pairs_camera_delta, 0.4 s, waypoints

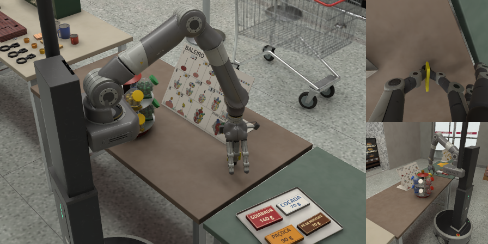R 215 144 2292, 2 86 51, 10 50 -86, 0, tips 0 -12 175, 30 114 165, 0 10 177, -30 113 167. Base. Camera 1493, -1 -82 -58

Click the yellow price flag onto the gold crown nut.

position x=-48 y=-60 z=-5 rotation rx=-0.5 ry=-10.9 rz=-7.8 thumb thumb_x=+0 thumb_y=+27 thumb_z=-15 index index_x=+0 index_y=-13 index_z=+8 middle middle_x=+0 middle_y=-41 middle_z=-28 ring ring_x=+0 ring_y=-5 ring_z=+4 | base forward=+0 left=+0 turn_left=+0.0
